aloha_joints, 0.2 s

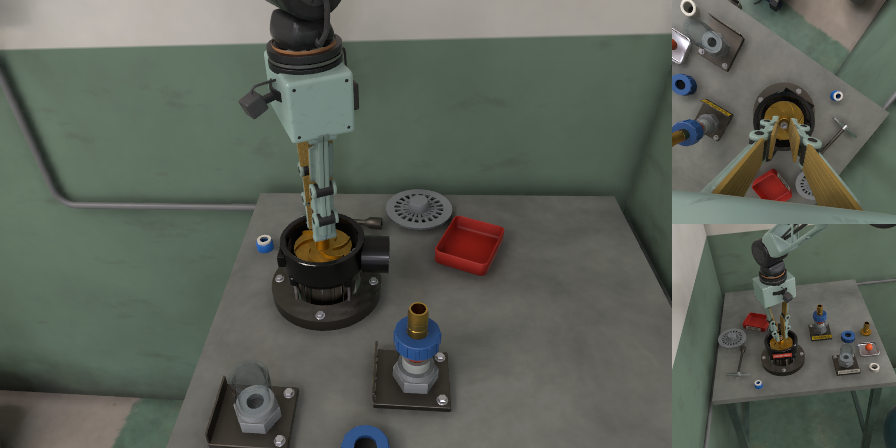R joints -36 63 65 0 52 -167, 830 590 943, 0 0 -100, -40 92 0, 21. Torso joints 257. Camera 941 -37 1426, -11 78 -61, 99 9 -6
[-0.635, 1.100, 1.143, 0.001, 0.903, -2.916, 0.12, 0.257]

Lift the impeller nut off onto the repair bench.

[-0.635, 1.100, 1.143, 0.002, 0.902, -2.743, 0.12, 0.257]
